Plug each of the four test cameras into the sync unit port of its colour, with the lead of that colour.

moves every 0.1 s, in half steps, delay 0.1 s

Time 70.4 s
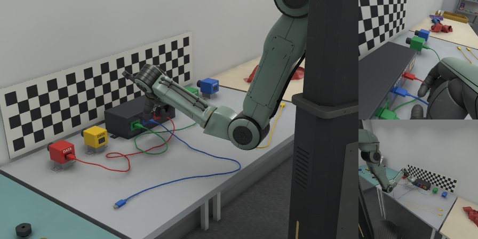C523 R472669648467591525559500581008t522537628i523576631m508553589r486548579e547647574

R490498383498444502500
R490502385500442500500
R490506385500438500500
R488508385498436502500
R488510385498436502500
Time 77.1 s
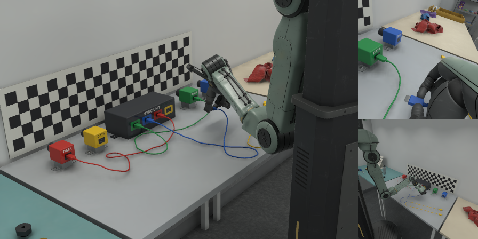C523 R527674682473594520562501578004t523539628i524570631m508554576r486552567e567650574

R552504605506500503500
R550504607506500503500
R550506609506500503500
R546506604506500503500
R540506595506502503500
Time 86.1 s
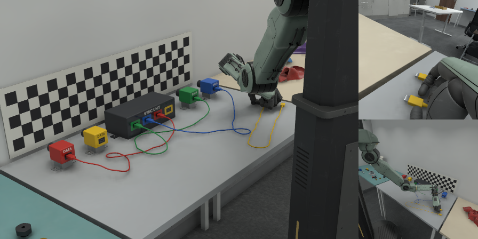C523 R581689727513591540595500470013t522534628i523579630m508552589r487548579e561625627

Rt500500501
hold
Rt500501501i500498500
Rt500504500i501495500
R500504498
Ri500495500
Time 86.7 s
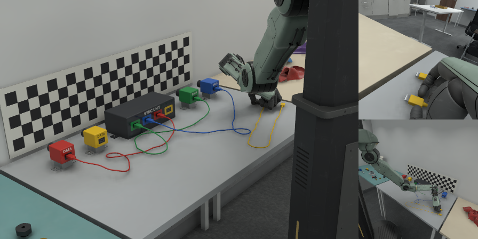C523 R581689727513591540595500470009t523536628i524576630m508552589r487548579e561625627

Rt499502500i500495500
Ri500495500
Rt499498500i500499500
Rt500503498i501496497m500500499r500500499
R498500500t501509496i502491495m500500496r500500496
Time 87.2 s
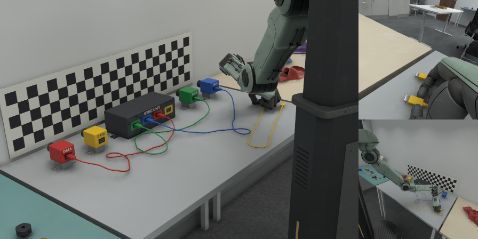C523 R581689727513591540595500470005t523537628i524571630m508552589r487548579e561625626

R496476497500498500500t501513495i502488494
R491452493500494500500t500508497i501492496m500500496r500500496
R471456475500488500500t500505499i501495498m500500496r500500497
R450470458500480500500t500507498i501493497m500500496r500500497
R437478450500476500500t501509497i502491496m500500496r500501497
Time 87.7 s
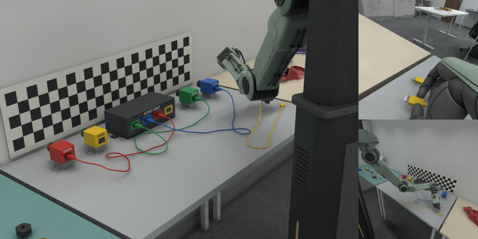C523 R577681723510591541597500477004t523539628i524570630m508553583r487548574e561630621

R428480444500470500500t501510496i502490495m500500496r500501497
R423482437500464500500t501512495i502488494m500500496r500501497
R417484432500458500500t502513494i503487492m500501497r500501497
R412484432500452500500i503487492m500501498
R410488431500450500500t502514494i502485492m500501499r500502498
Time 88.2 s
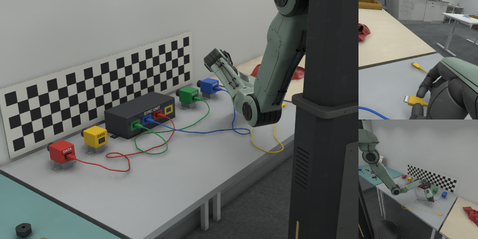C523 R555676706495591542599500510003t523540628i526570631m508553577r486550569e560642600

R412494430500450500500
R412498430500450502500
R412498432500452502500
R410502431498454500500
R409506433500456500500
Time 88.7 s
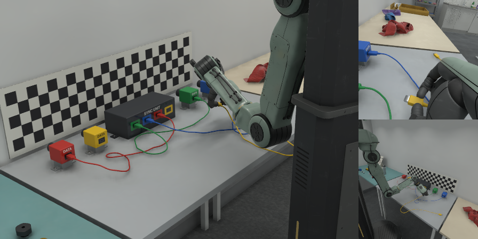C523 R529674687478591536584500554004t523539628i524570631m508554576r486552567e563649579

R416510442500462502500
R428510454498470502500
R442512471500478502500
R454512485500484502500
R468510495498490502500t502513495i503487493
